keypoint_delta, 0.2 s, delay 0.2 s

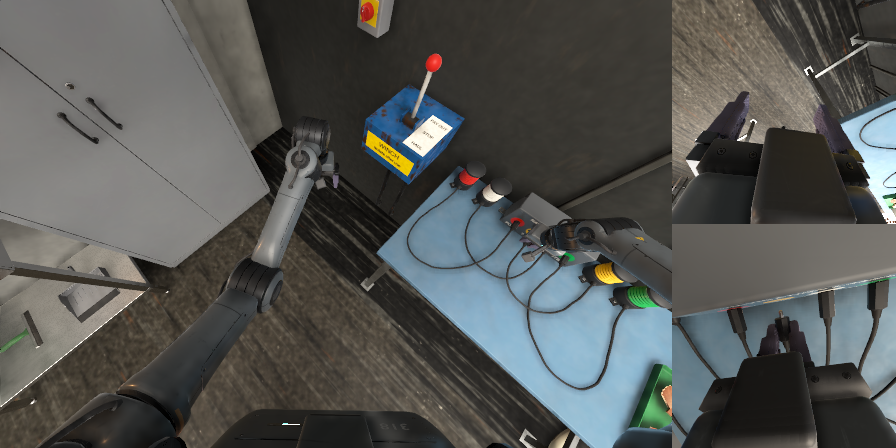R 663 754 236, 24 94 24, 71 0 -70, 18. L -54 629 394, 0 100 0, 100 0 -2, 94. Base. Camera 811, 0 93 37, 100 0 0

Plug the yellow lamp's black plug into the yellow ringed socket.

R508499509512500487486500513 L500500500 B500500500
